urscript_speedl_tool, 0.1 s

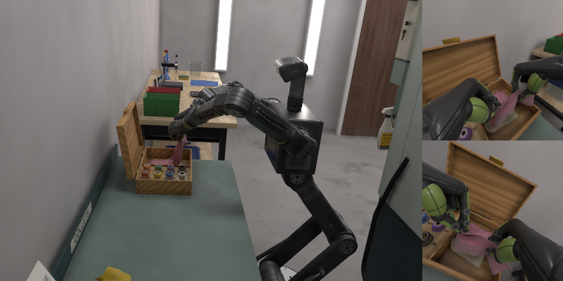R -106 622 1726, -4 97 -24, -100 -4 -1, 0, tips 15 38 125, 24 50 125, 6 51 127, -11 43 56, -22 42 51. L -106 604 1641, 8 85 52, 97 5 -22, 0, tips 15 -42 124, 24 -48 125, 5 -43 123, -10 -42 56, -22 -42 51. Base. Camera 792, 2 35 94, 100 -7 0

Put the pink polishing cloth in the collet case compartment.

speedl(in_tool([-0.007, -0.064, 0.052, 0.00, 0.00, 0.00]), a=5) # right
rq_move(255) # right
set_thumb([0.000, 0.000, 0.000]) # right
set_index([0.000, 0.000, 0.000]) # right
set_middle([0.000, 0.000, 0.000]) # right
set_ring([0.000, 0.000, 0.000]) # right
set_little([0.000, 0.000, 0.000]) # right
speedl(in_tool([-0.020, 0.061, 0.058, -0.07, -0.06, 0.01]), a=5) # left
rq_move(255) # left
set_thumb([0.000, 0.000, 0.000]) # left
set_index([0.000, 0.000, 0.000]) # left
set_middle([0.000, 0.000, 0.000]) # left
set_ring([0.000, 0.000, 0.000]) # left
set_little([0.000, 0.000, 0.000]) # left
set_base([0.000, 0.000, 0.00])
